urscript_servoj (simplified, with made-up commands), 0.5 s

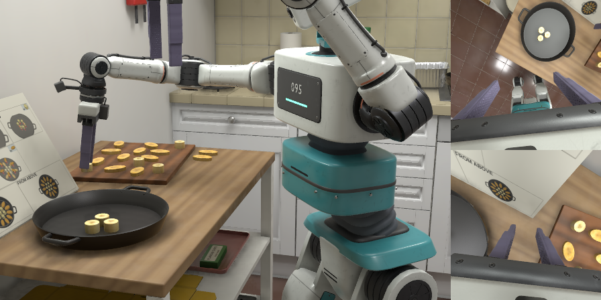R joints 84 59 -73 79 79 -93 38, 550 -427 89, 14 -5 -99, -32 -95 0, 48. L joints 147 -13 -135 38 -15 109 -140, 440 -19 405, 0 0 -100, 0 -100 0, 128. Torso joints 342. Base. Camera 804 1228 556, -36 -90 -26, -93 37 -1
right: servoj([1.4574, 1.0212, -1.2765, 1.3829, 1.3813, -1.6317, 0.6615])
right: rq_move(159)
left: servoj([2.5718, -0.2353, -2.3642, 0.6682, -0.2532, 1.8952, -2.4481])
left: rq_move(0)
set_torso([0.342])
set_base([0.000, 0.000, 0.0000])

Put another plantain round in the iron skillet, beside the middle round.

right: servoj([1.4387, 1.1642, -1.2581, 1.2453, 1.3252, -1.5674, 0.6568])
left: servoj([2.5714, -0.2363, -2.3646, 0.6656, -0.2538, 1.8969, -2.4486])
set_base([0.000, 0.000, 0.0003])
